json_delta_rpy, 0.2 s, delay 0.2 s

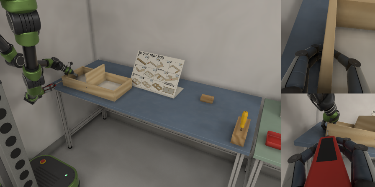R 427 199 50, 100 1 -5, 2 -96 27, 35, tips 0 -26 144, 12 25 146, -12 26 146. L 701 203 27, 66 5 -75, 4 -100 -3, 8, tips 0 11 144, 12 -14 146, -12 -14 146. Base. Camera -564 -1233 905, 74 44 -50, 51 -86 -1

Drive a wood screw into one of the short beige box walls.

{"right": {"position": {"x": 0.7, "y": 0.1, "z": -0.1}, "grip": 0.16}, "left": {"position": {"x": -0.3, "y": -0.4, "z": 0.0}, "grip": 0.00}}
